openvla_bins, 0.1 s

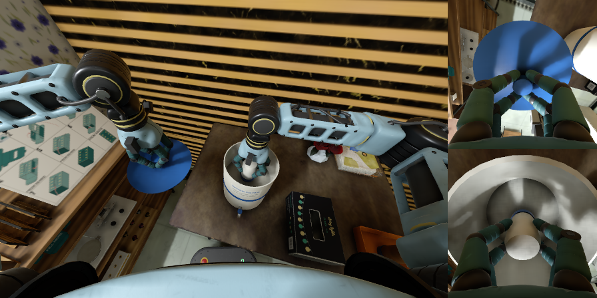R 87 62 505, 0 61 79, 90 35 -27, 29, tips 19 -22 130, 19 23 131, -19 23 131, -19 -22 131. L -182 27 406, 0 61 79, 100 -2 1, 7, tips 19 13 130, 19 -11 130, -19 -7 130, -19 7 130. Base. Camera 639, 0 -61 -79

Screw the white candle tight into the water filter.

127 128 128 130 133 135 33 128 128 128 128 128 128 128 128 128 128 128 128 128 128 128 128 128 128 0 128 128 128 128 128 128 129 128 128 128 128 128 128 128 128
